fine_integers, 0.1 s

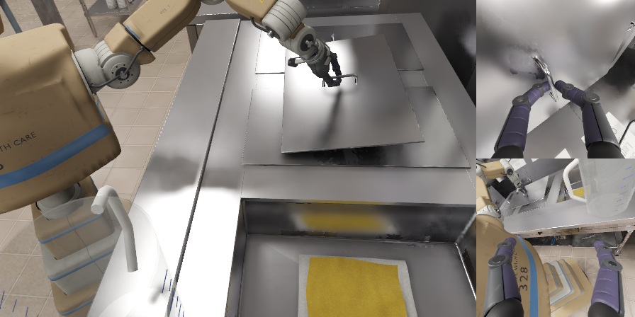R 263 -103 398, 17 85 -50, 80 -41 -43, 126, tips 0 -74 146, 0 74 147. L 211 826 216, -7 67 -73, -64 53 55, 1, tips 0 7 146, 0 -11 148. Camera 851 197 778, -65 29 -70, 49 86 -10
26334,-10288,39824,-19870,-9045,-7395,12610,0,-7437,14613,0,7361,14675,21117,82565,21561,-9876,25821,10465,67,0,652,14568,0,-1075,14809

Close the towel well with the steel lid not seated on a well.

26331,-10271,39831,-19855,-9045,-7412,12610,0,-7436,14613,0,7360,14675,21251,82516,23503,-9881,25789,10480,0,0,-22,14166,0,462,14011
